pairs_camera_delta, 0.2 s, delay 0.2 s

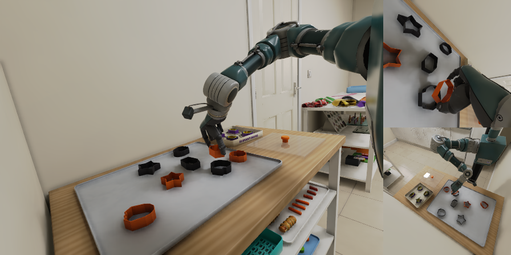R 82 70 618, 32 90 28, -42 -13 90, 43, tips 15 7 125, 15 86 125, 6 44 63, -10 42 57, -22 42 52. Base. Camera 1147, -12 -97 -21

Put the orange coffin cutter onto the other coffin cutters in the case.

position x=+40 y=-30 z=+115 rotation rx=-0.3 ry=-7.3 rz=-1.4 grip=-15 thumb thumb_x=+1 thumb_y=+12 thumb_z=+0 index index_x=+1 index_y=-12 index_z=+0 middle middle_x=+0 middle_y=+0 middle_z=+0 ring ring_x=+0 ring_y=+2 ring_z=-1 little little_x=+0 little_y=+0 little_z=-1 | base forward=+0 left=+0 turn_left=+0.0
